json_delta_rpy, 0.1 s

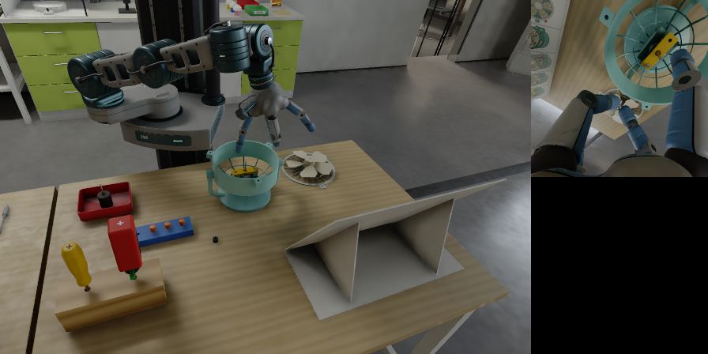R 294 403 197, -7 28 -96, -97 -25 0, 4, tips 0 -12 158, 102 0 154, 0 11 158, -102 0 154. Base. Camera 1036 395 654, -78 -1 -62, -7 99 8

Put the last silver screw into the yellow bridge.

{"arm": {"position": {"x": 6.8, "y": -22.2, "z": -0.1}, "rotation": {"roll": -0.1, "pitch": -0.2, "yaw": 2.4}, "grip": 0.00}}
